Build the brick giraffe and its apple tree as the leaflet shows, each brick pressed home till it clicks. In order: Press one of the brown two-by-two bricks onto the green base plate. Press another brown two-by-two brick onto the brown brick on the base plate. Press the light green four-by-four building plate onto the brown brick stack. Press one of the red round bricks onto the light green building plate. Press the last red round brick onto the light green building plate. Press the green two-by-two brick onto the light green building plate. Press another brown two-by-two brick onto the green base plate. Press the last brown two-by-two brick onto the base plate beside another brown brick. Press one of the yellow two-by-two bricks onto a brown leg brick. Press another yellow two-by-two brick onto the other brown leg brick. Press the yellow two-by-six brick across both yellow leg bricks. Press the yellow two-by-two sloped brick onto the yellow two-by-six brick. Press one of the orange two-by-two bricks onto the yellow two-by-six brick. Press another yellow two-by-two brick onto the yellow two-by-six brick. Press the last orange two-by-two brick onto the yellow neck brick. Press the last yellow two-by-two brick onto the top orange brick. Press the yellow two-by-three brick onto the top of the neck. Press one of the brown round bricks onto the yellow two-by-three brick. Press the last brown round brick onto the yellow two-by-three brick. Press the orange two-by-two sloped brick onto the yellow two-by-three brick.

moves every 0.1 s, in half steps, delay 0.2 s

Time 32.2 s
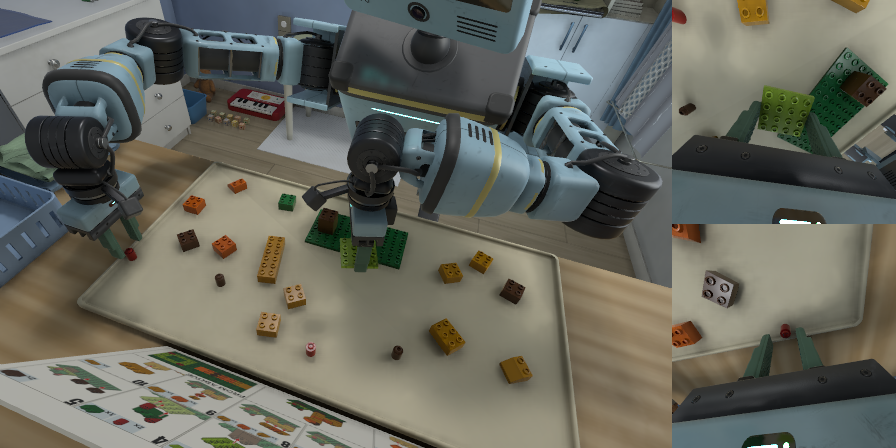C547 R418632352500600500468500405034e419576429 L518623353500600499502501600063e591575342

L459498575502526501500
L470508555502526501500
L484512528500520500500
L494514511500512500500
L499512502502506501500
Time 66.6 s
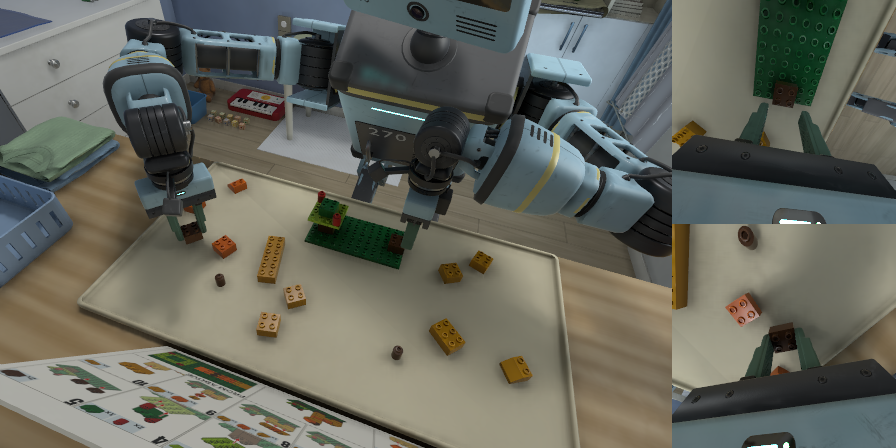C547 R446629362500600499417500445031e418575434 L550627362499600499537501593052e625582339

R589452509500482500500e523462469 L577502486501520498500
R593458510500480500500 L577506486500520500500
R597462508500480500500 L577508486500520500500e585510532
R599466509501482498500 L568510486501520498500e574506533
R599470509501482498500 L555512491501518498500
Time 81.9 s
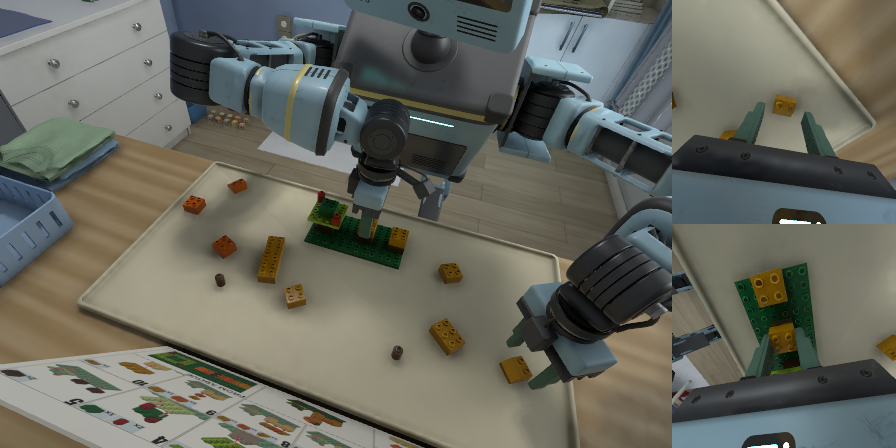C547 R526630369501600500469500405031e452566394 L582631304499600500519500402052e647579345

R500512500
R500516500
R500518500
hold
hold
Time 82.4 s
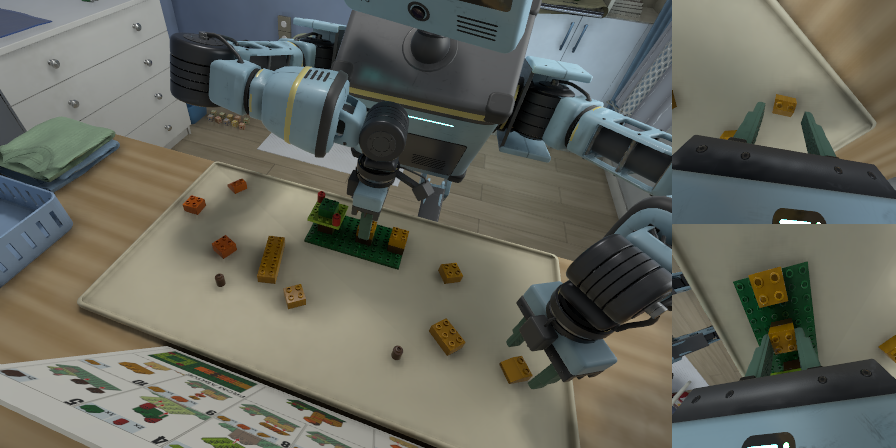C547 R526631369501600500469500405031e452567393 L582631304499600500519500402052e646579345

R500508500e499496502
R500500500501500498512
hold
hold
L500500500
R500496500
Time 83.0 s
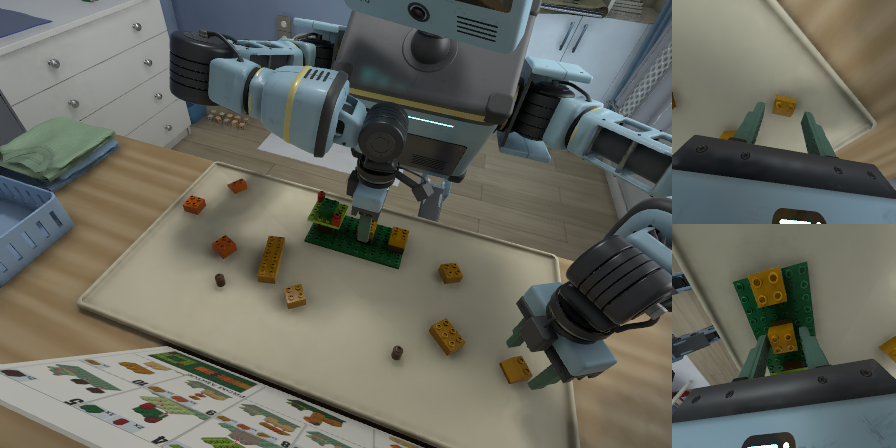C547 R526631369502600500469501405043e452566394 L582631304500600500519500402052e646579345

R500480500
R498460499500502500500
R485444496499514502500
R468438489500530500509
R443448478500544500500
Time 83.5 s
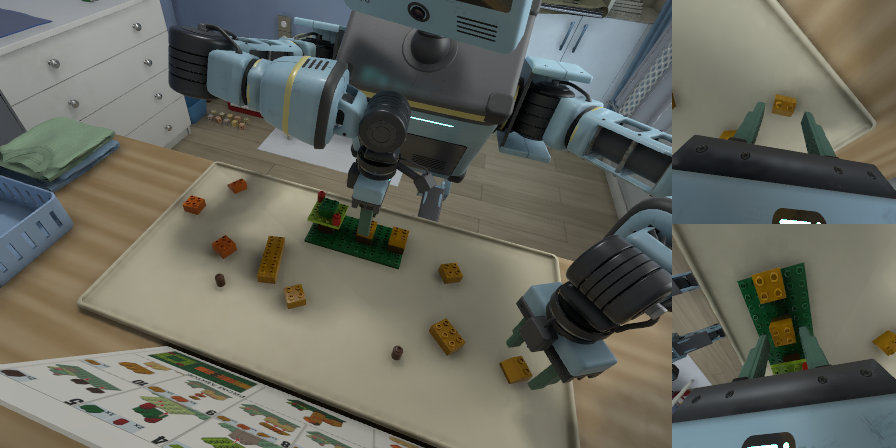C547 R525623369501600500465500406043e452563396 L582631304499600500519500402052e646579345

R422466472500554500500
R412482469500560500500e453490544
R409498469502560501500
R409510466502558501500
R410522467499558502500
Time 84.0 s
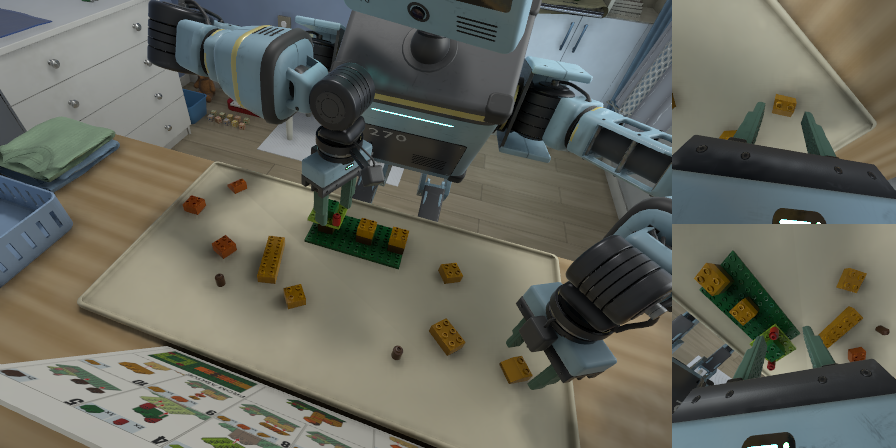C547 R504615361501600500423501436052e440559406 L582631304499600500519500402052e646579345

R416538470499560502500
R426548473499560502500
R447554479500558503500e484518510
R471552489500554500500e494514501
R488536495499540502500e496506502
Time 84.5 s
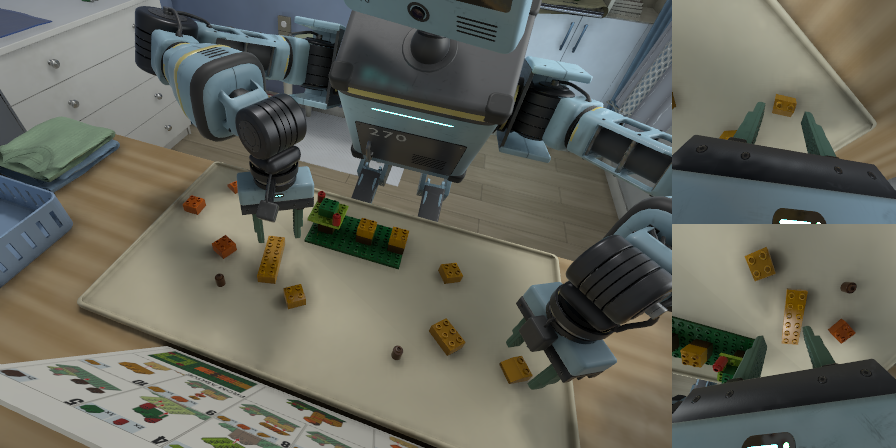C547 R483626354500600500401500487052e432565412 L582631304500600500519500402052e646579345

R496520499499524502500
R500508500500512500500
hold
hold
hold
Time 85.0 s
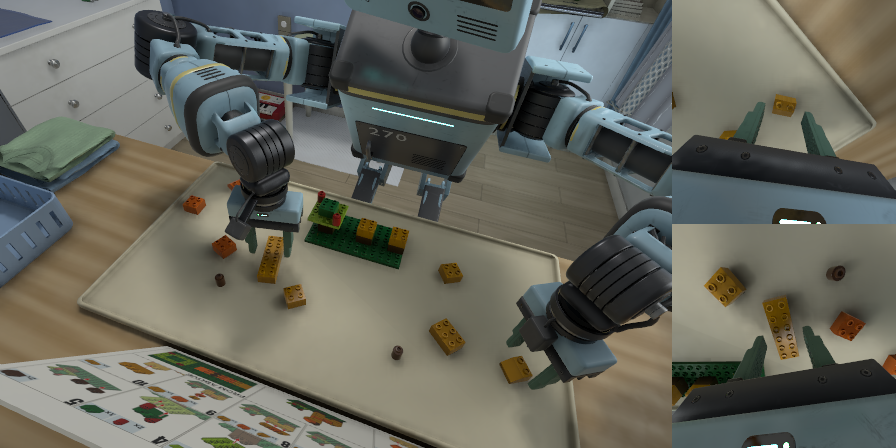C547 R482631353500600500400500509052e432567412 L582631304500600500519500402052e646579345

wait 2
R501512498500498500494
R504524498498498499500
R503528500
R500522500500500500494
R500514500
R500508500500500500460
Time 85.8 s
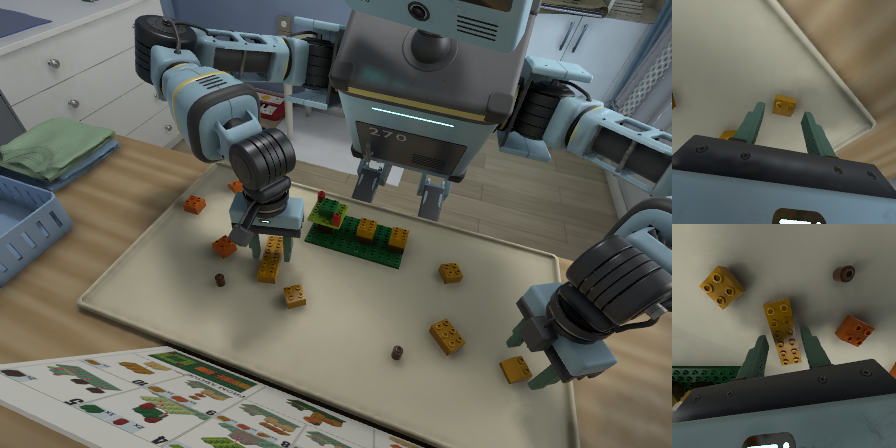C547 R482636353501600500400501508040e432569411 L582631304500600500519500402052e646579345

hold
hold
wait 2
R500494500
R501484498500498500500
R512466492500486500500
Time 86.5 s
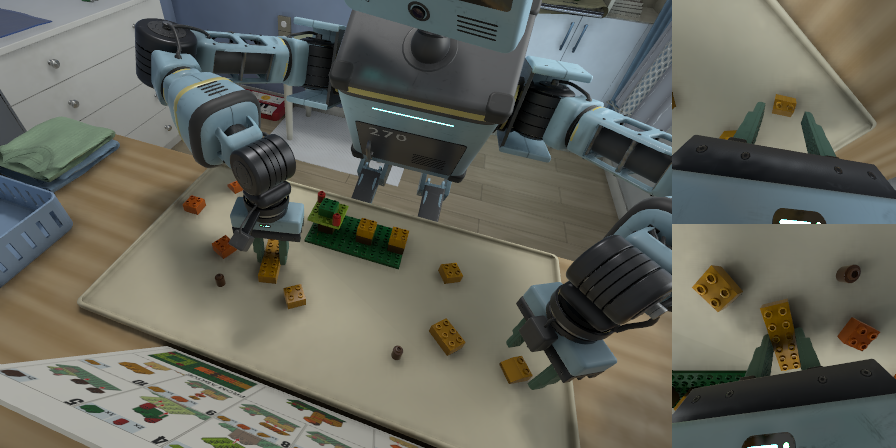C547 R482637353501600500400501508031e432569411 L582631304499600500519500402052e646579345

R528454485500474500500
R552454478500462500500
R570458475500454500500
R582466479500452500500e554480457
R587474489500452500500e557480459
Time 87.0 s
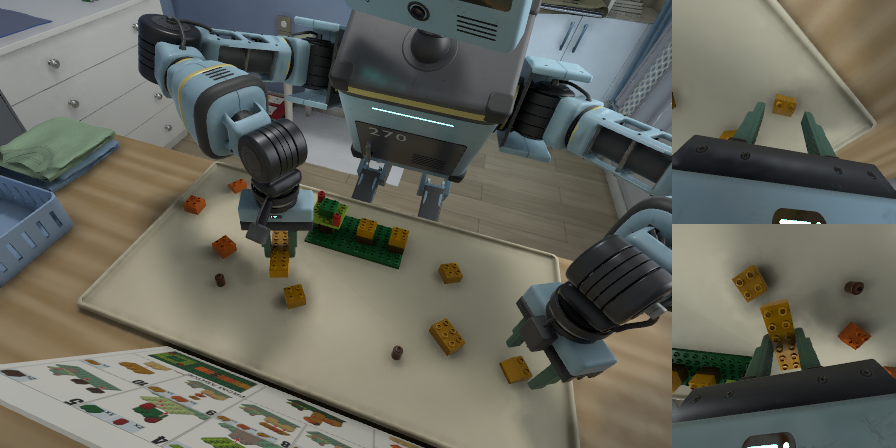C547 R490627349501600500401501485031e439565405 L582631304500600500519500402052e646579345

R590478501500450500500
R587484515500450500500
R584490528500450500500
R581496541500452500500
R576500552500452500500
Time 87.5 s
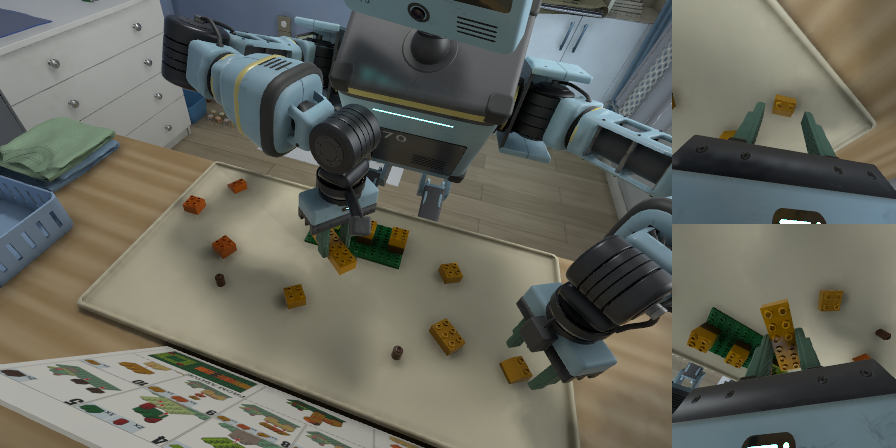C547 R514620349500600500419500441031e453562395 L582631304500600500519500402052e646579345

R565502559500452500500
R549504556501452498500
R535508549503452500500e514500493
R519512531502464501500
R510512513500476500500
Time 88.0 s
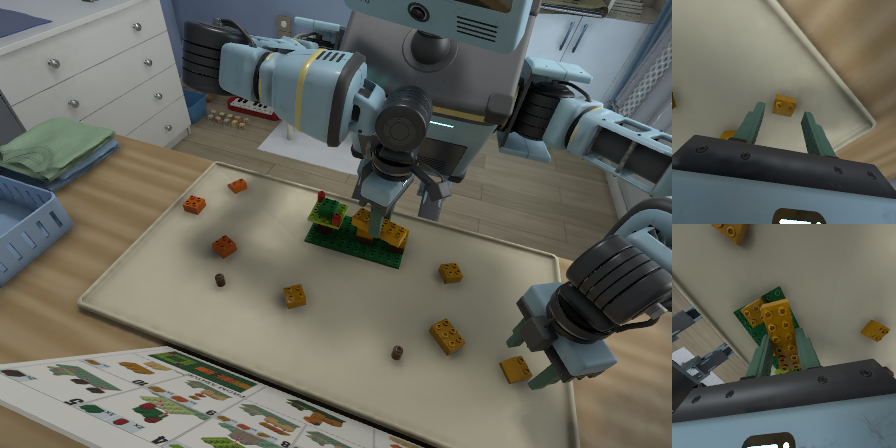C547 R532621364500600500455500411031e460561391 L582631304500600500519500402052e646579345

R502508504
R500504500
R500502500500500500500
hold
hold
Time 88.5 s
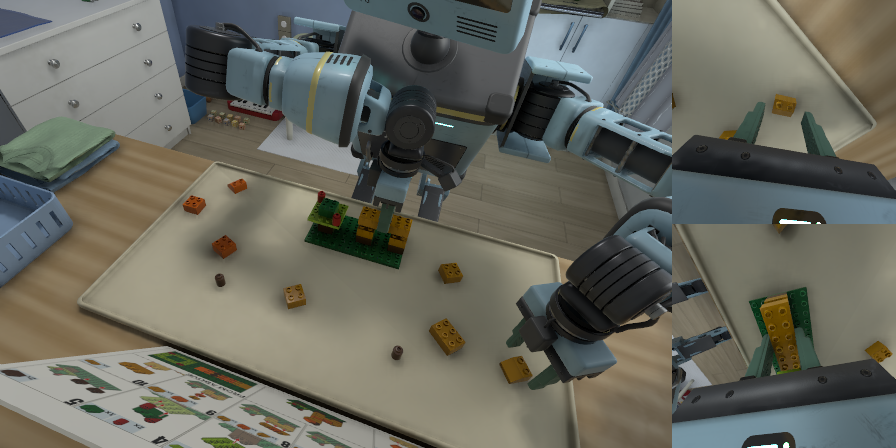C547 R534623367500600500469500405031e460563391 L582631304500600500519500402052e646579345

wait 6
R501502498501500498500
R503506497501500496500
R501508498
R499506502
R497506500
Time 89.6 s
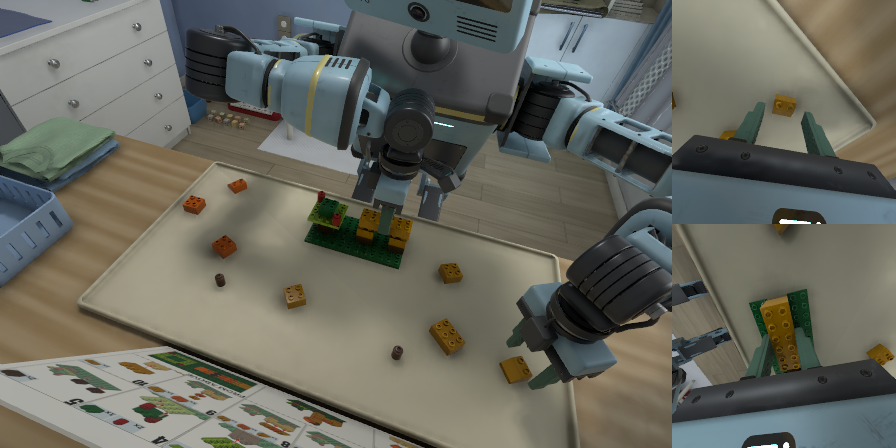C547 R534624367502600500469501405031e460564391 L582631304500600500519500402052e646579345

R497506500
R499506502
R499510502
R500514500
R500518500
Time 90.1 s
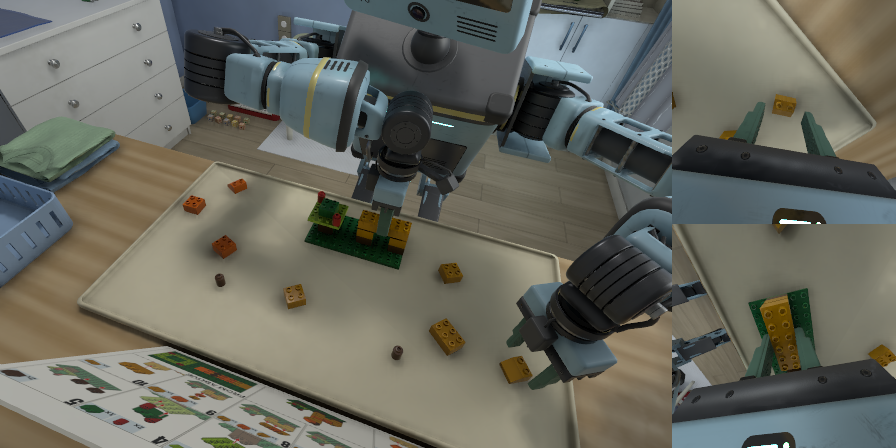C547 R534625367502600500469500405031e459564391 L582631304499600500519500402052e646579345

R500522500
R500524500
hold
R500520500
hold
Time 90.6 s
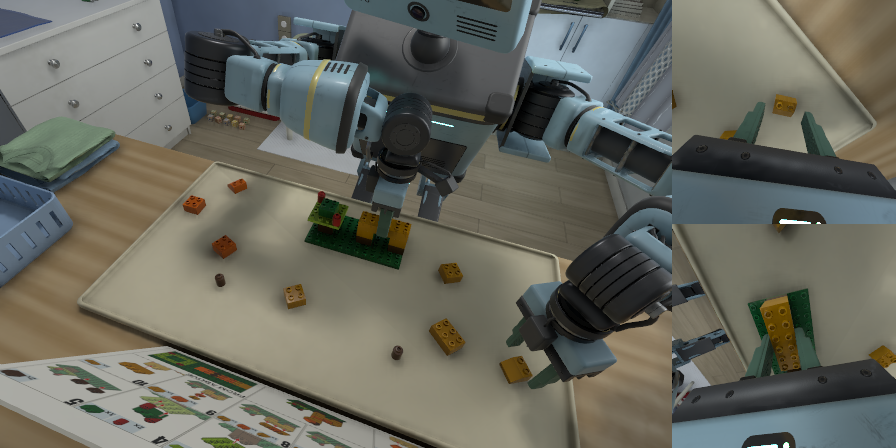C547 R534626367502600500469500405031e459565390 L582631304500600500519500402052e646579345

hold
R500510500 L501514498500500497494
R500502500502500501512 L503528497
R500500500 L501530498
L500524500500500500494
R499498502500500500500 L500514500
L500506500500500500460
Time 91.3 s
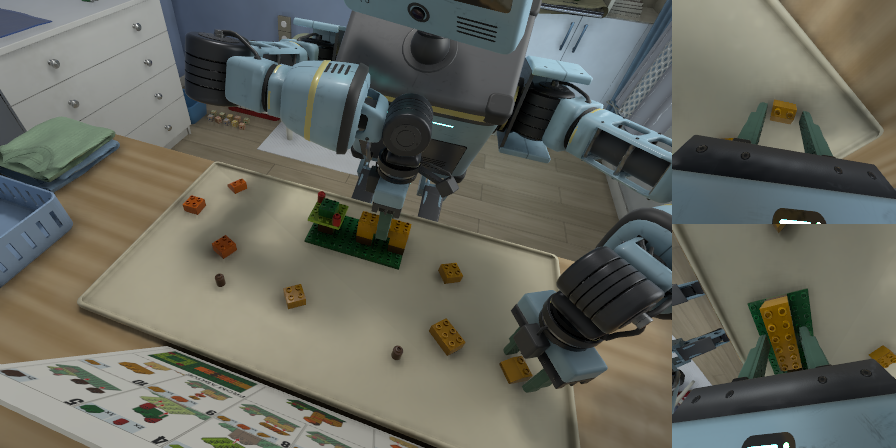C547 R534626367501600500469501405043e460565390 L582636304501600500518500402040e646581344

R500500500 L500502500
hold
hold
R500496500
R500480500 L500494500
R496464499 L499486502500504500500
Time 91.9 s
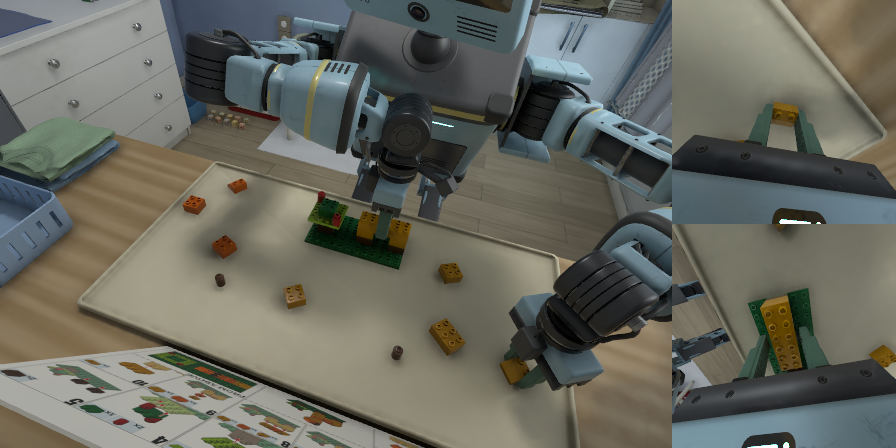C547 R534625367502600500469501405043e459565390 L582637304501600500518499402031e646582344

R474458497500504500500 L491474511500518500500
R447462495500508500509 L485468521500532500500e499482502
R423474493500510500500e441490540 L480470527500548500500e496480502
R408488492500512500500e433496546 L479474532500558500500
R402498489500514500500 L478478533500562500500
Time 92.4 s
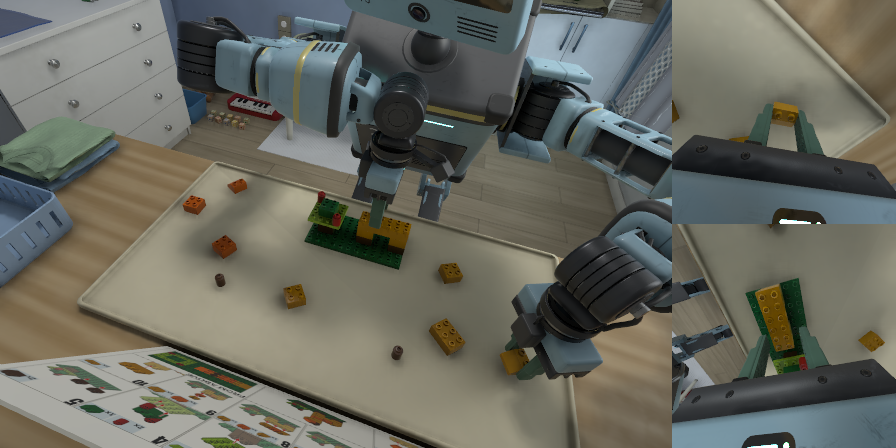C547 R526616366502600500465501406052e451561396 L580632307501600499501499400031e646578345

R401506491502514501500 L476484535500564500500
R402506489502514501500 L475484534500564500500
R402510489500514500500 L475484536501562498500
R404514491500514500500e452518549 L475484536503562500500e488490495
R405516492500512503500e458514548 L475486536502562501500e488490498
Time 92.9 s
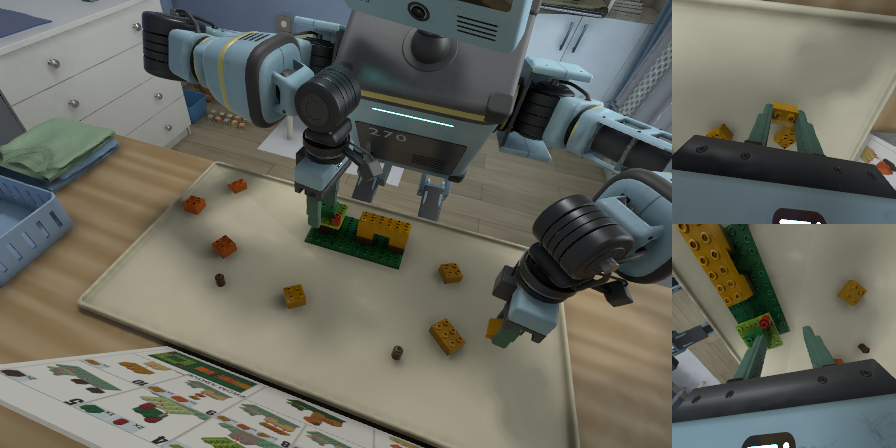C547 R499616363501600500453501412052e434566410 L573626316501600499444500417031e643577344

R405516489500512503500e463516545 L475488536500564500500e488492495
R405522489500514500500 L475488536500564500500
R407528490500514500500 L475488536500562500500
R412534490499514502500 L475488536502562501500
R431536492499514502500 L475490536502562501500
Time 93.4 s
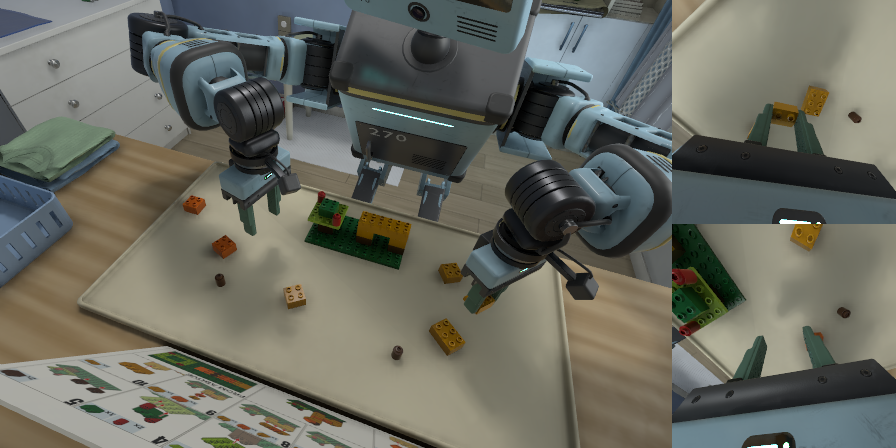C547 R472622360501600500442501418052e424571422 L566622326501600499407500464031e640575343

R454536496502512501500 L474490535500562500500e478494495
R477528497502508501500 L475490536500564500500e475490495
R494518498500506500500 L475490536500562500500e478494495
R500508500 L475492536500562500500e474500494
L475492536502562501500e475498495
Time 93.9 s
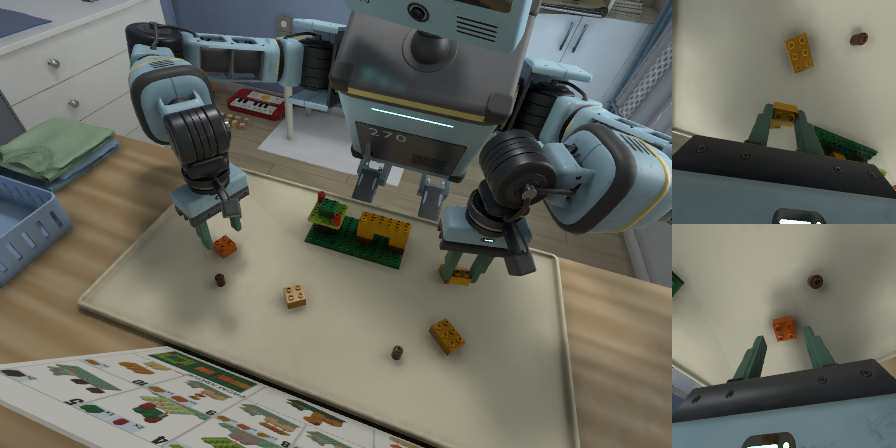C547 R459630359500600500434501425052e421576426 L559619337500600500403500524031e634574342

L474492538502564501500
L474492538500562500500
L475494536500562500500
L475494536502564501500
L475494536502562501500e470496496
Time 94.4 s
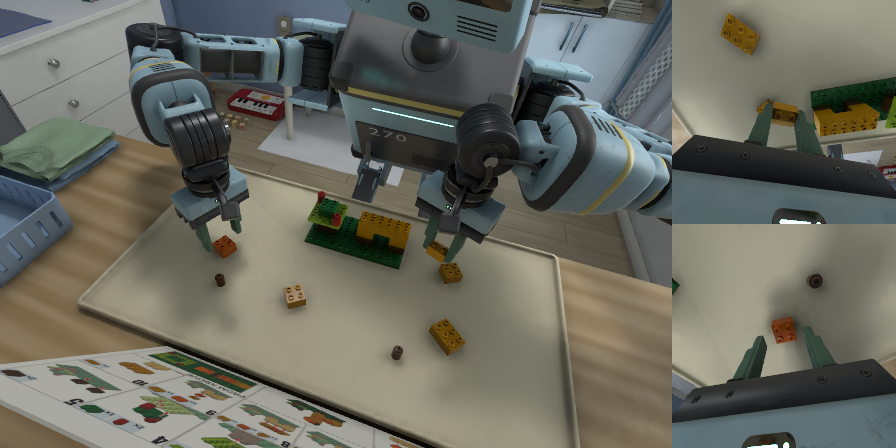C547 R459631359500600500433500426052e421576426 L552617347500600500433500574031e626574340

L474496538500562500500
L474496538499562502500
L474498538499564502500
L475502536500564500500
L476506535500560500500e464504499
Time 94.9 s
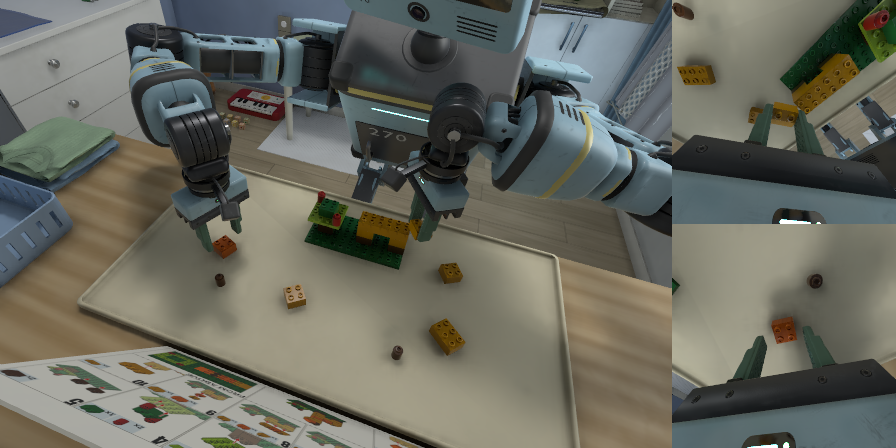C547 R459631359500600500433500425052e421576426 L545615357500600500487500599031e617574339

Re500494500 L484512523502546501500e477504499
L492514509502530501500e490508500
L499510502500514500500e496508499
L500506500500504500500
L500502500
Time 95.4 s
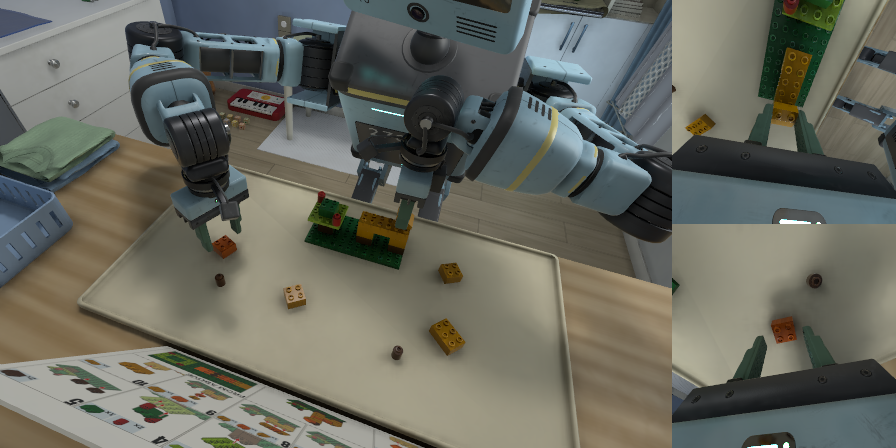C547 R459631359500600500433500425052e421575426 L540618363500600500531500595031e611576339

hold
hold
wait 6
L500504500498500499500
L500506500
L498508499
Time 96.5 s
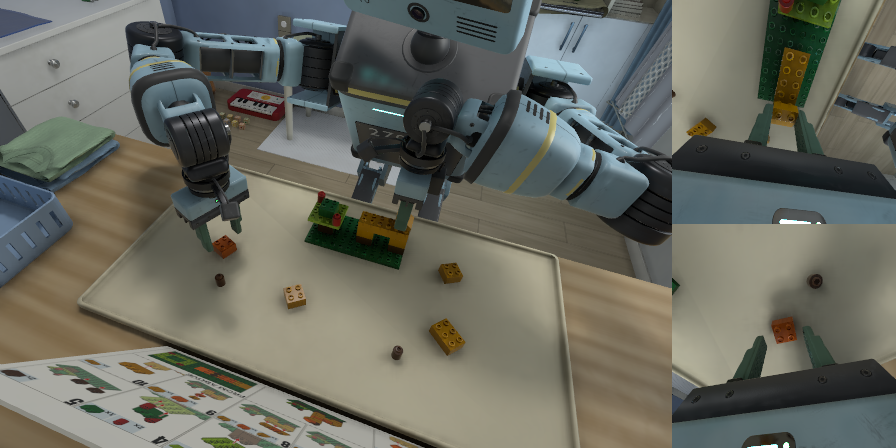C547 R459631359500600500433500425052e421575426 L540618363500600500531500595031e611577339

L498508499
L497506500
L499504502
L500506500
L500512500
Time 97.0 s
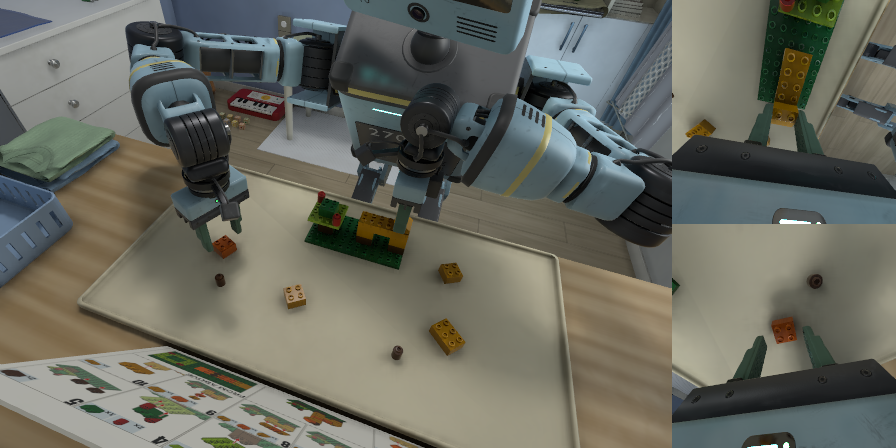C547 R459631359500600500433500425052e421575426 L540620363501600500531500595031e611577339

L500516500
L500518500500500500500
hold
hold
R498514499500500500494 L500508500
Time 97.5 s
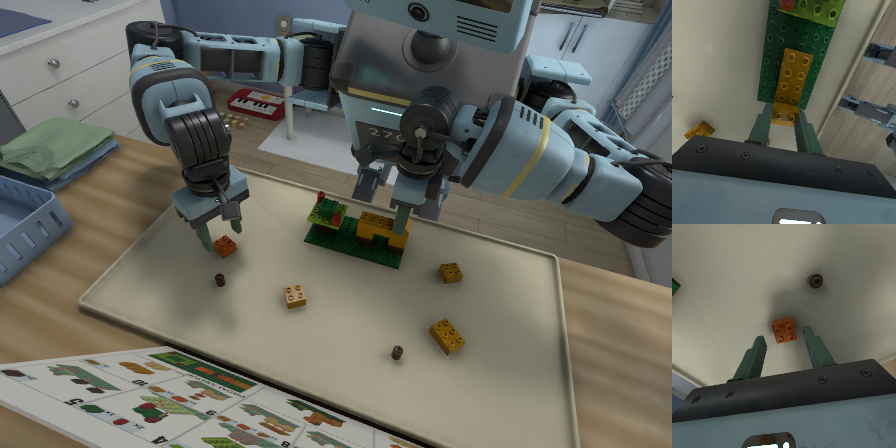C547 R459631359500600500433500425052e421575426 L540621363500600499531501595031e611578339

R498526499 L500502500500500500512
R498528499500498500500 L500500500
R500524500499498502494
R500516500
hold
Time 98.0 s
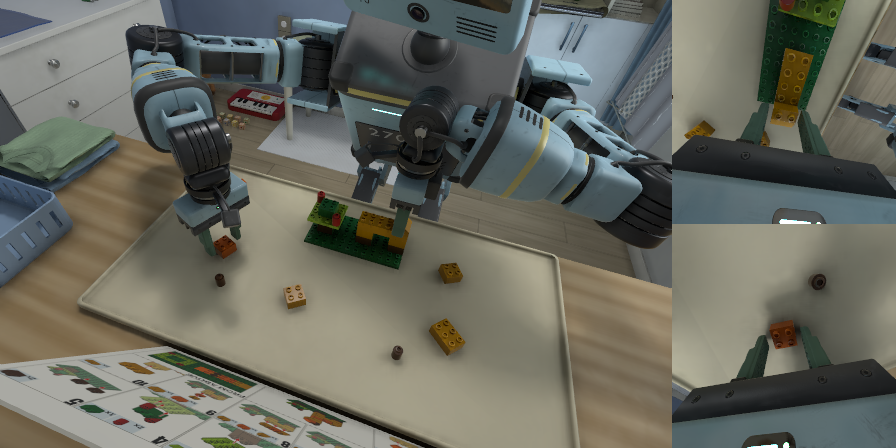C547 R458636359500600500434500425040e420578426 L540621363500600499531501595043e611578339

R501502498
R501500498500500500460
R500500500
hold
hold
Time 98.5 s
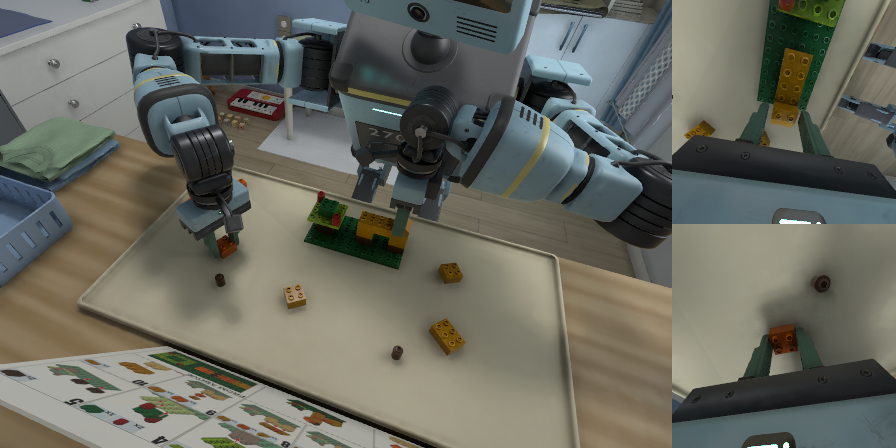C547 R459637359500600500434500425031e420578426 L540621363500600499531501595043e611578339

L500496500
R500492500 L500480500
R502482501 L506464499
R513466503500498500500 L525462489500494500500
R529452503500494500500 L547468474500486500509
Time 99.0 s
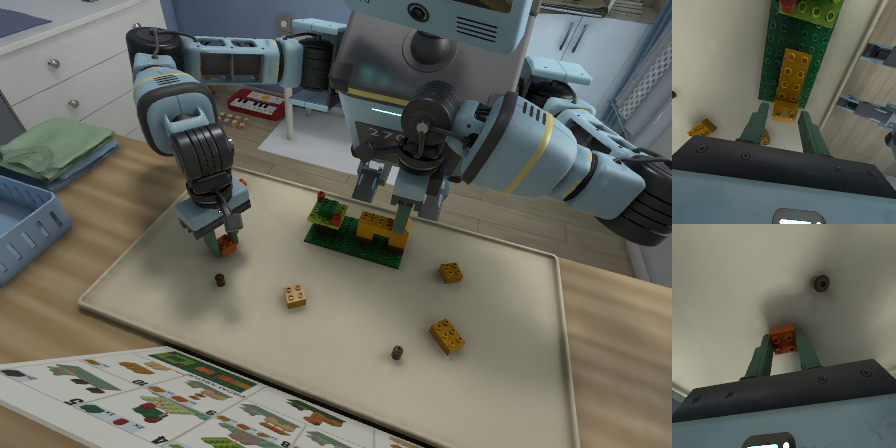C547 R459636359500600500434500425031e420577426 L540617363500600499531501595043e611576339

R554446503500490500500 L568486465500478500500
R576448508500486500500e523466472 L576506462502474501500e586506509
R589452511500486500500e529464465 L580520460503474500500
R592460511501488498500e534470458 L579524461500474500500
R595468511501486498500e540470455 L577530460500474500500
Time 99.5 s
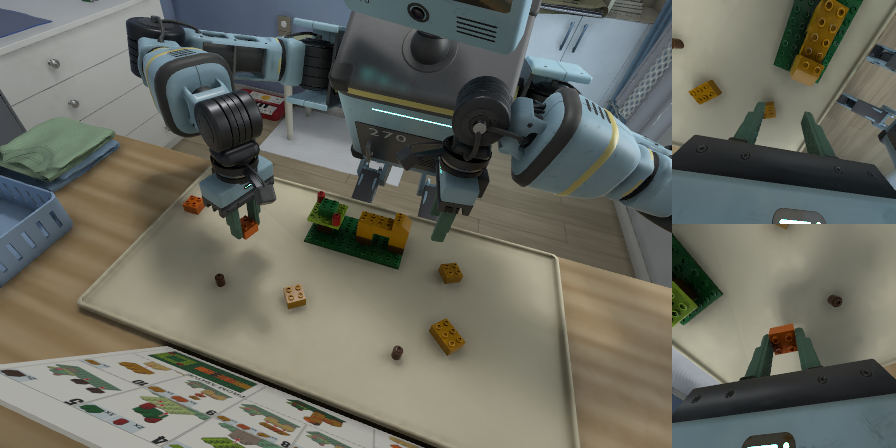C547 R475622361500600499442499419031e425570420 L558615354500600500512500599052e632576341

R599472512500486500500 L574530460500474500500
R600476510500488500500 L564526467500474500500
R600480510500488500500 L550522474501474498500
R600484510500486500500 L532514483501482498500
R600490510500486500500e566478451 L518508491498490499500
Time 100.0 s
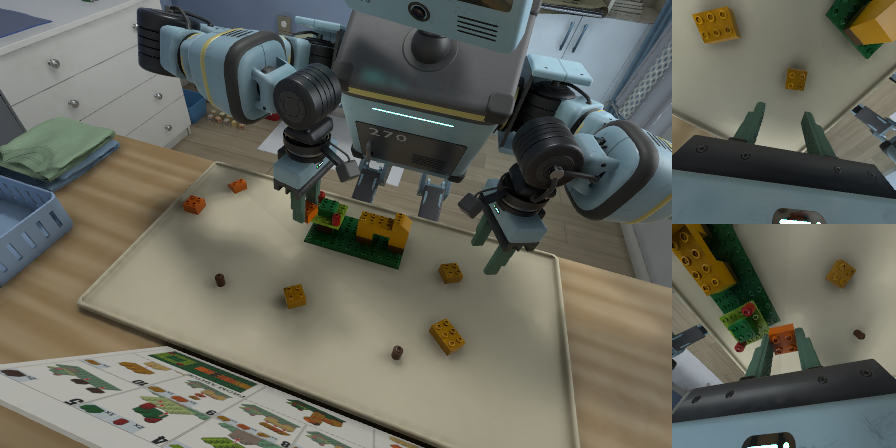C547 R502614364500600500452499412031e438563407 L577622345500600500486500599052e652582347

R602496512500488500500e568478455
R599502512501488498500e570486456 L501500498500498500500
R582512508501486498500
R556520505498486499500
R529522503498490499500
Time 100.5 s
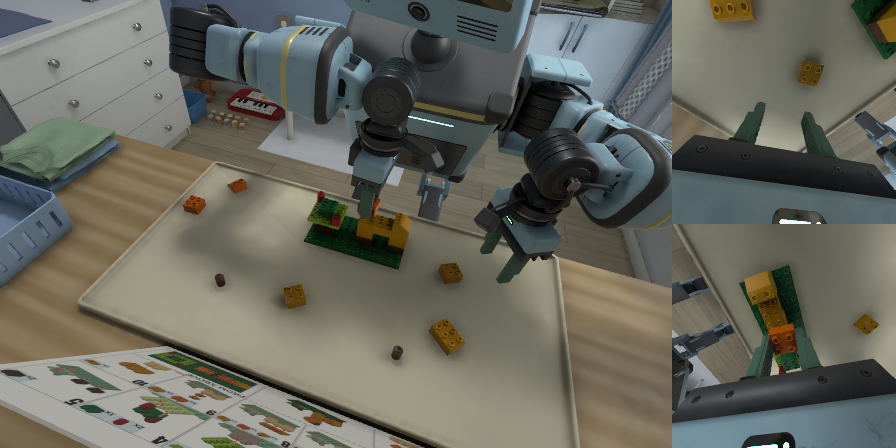C547 R529614367499600500464500407031e457558394 L579623344500600500481500598052e654583348

R509518502500494500500
R500512500
R500506500
hold
hold
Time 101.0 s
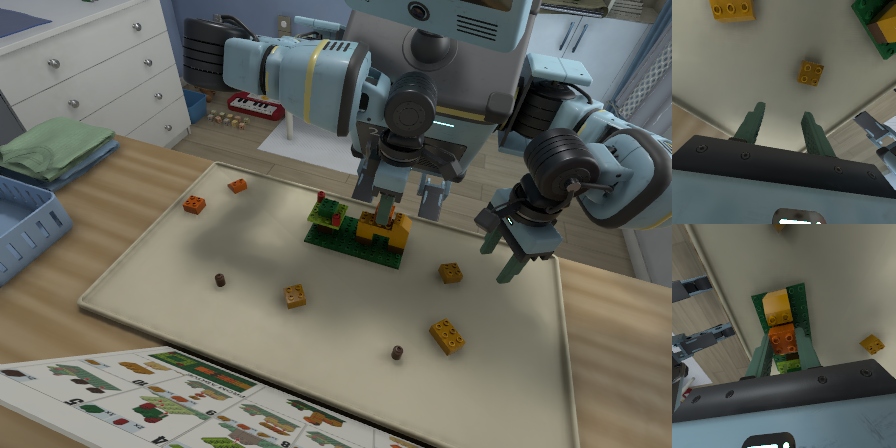C547 R533618367500600500469500405031e459560392 L579623344500600500481500598052e654583348

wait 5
R503504497500500497500
R507508495
R505510497
R504510498
R502506501
R499506502
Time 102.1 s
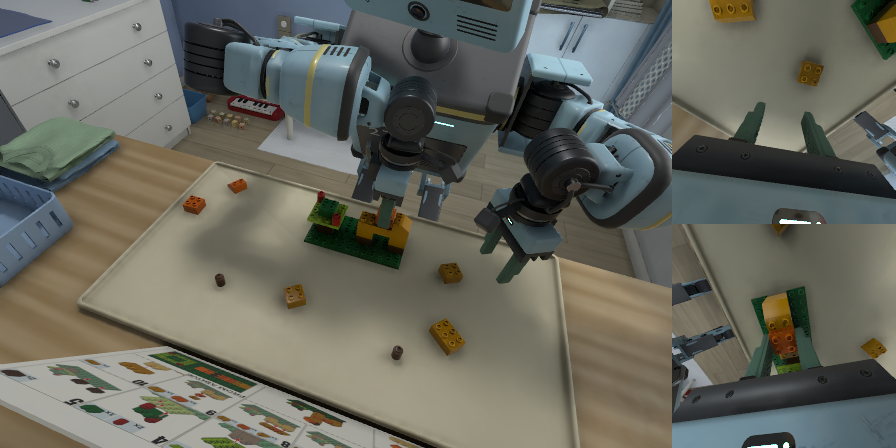C547 R534620367501600500469500405031e460562391 L579623344500600500481500598052e654583348

R498508499
R498510499
R498516499500500500500
R498518499
R500516500
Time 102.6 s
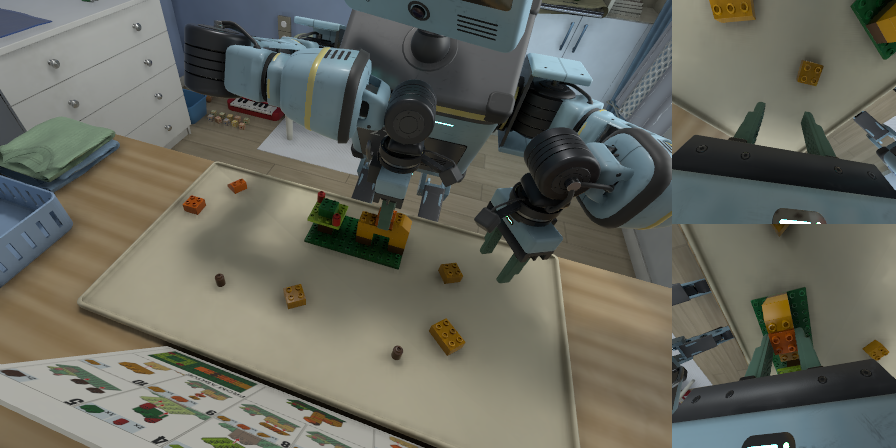C547 R534621367501600500469500405031e460562391 L579623344500600500481500598052e654583348

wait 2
R498508499
R498502499500500500512
R500500500
R500500500 L500500500
hold
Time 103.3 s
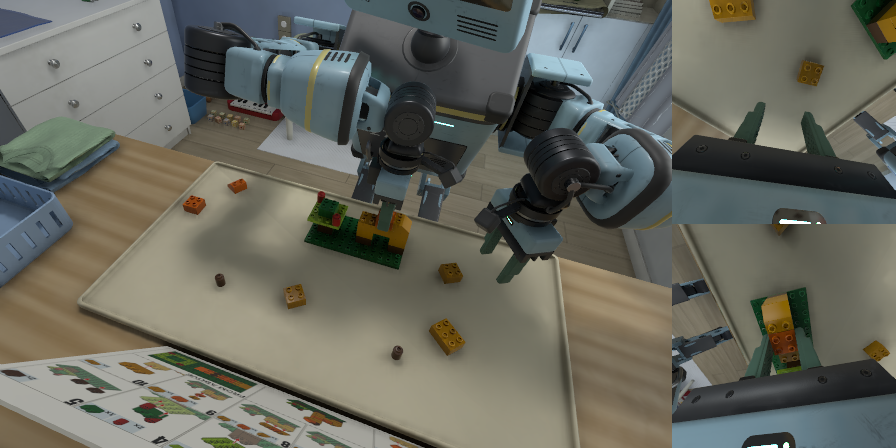C547 R534621367501600500469500405043e460563391 L579623343500600500481500598052e654583348

R500496500 L496502502
R500480500 L481506507
R494464501 L464510512
R472460505 L456514516
R444466511501500498509e454484534 L456516516
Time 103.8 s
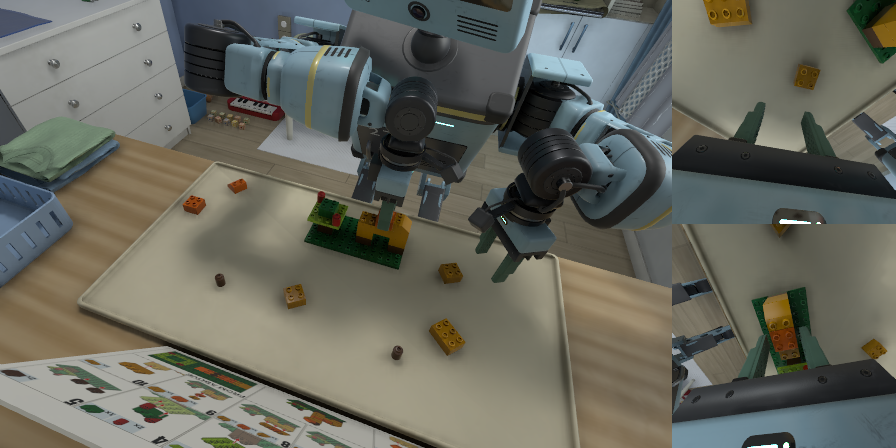C547 R533617367501600500469500405043e459561392 L575624345500600500481500598052e650583346

R420478515 L457520514
R408490520 L461522512
R404500522 L478520508e482502493
R404504519 L493516502
R404506519
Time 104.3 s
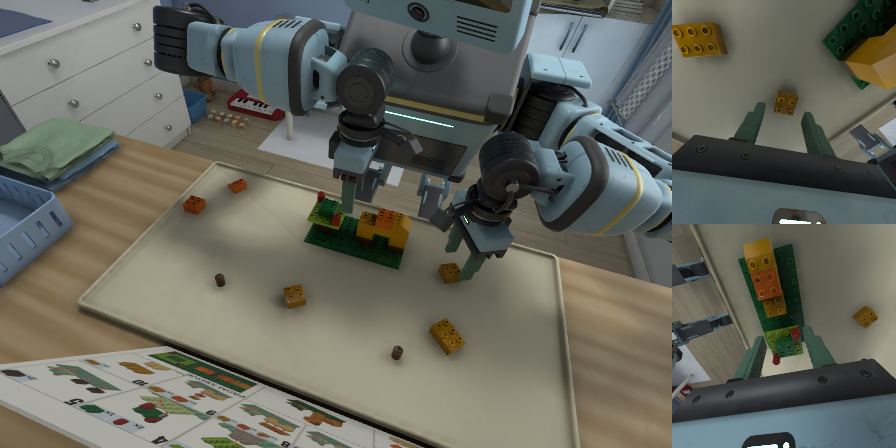C547 R512612371502600500469500405052e441561405 L565630348500600500481500598052e640585342

R404510519e438518568 L500502500
R404512519
R405512520
R405514520
R404516519502500501500
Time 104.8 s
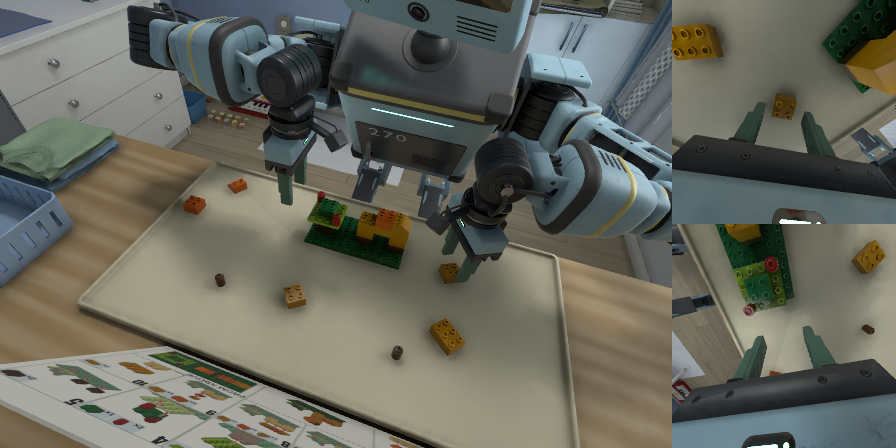C547 R485615376502600499469500405052e424568424 L565631348500600500481500598052e640585342

R404518519e464528574
R407518519e471526572
R405522520e476526573
R405526520
R408528517
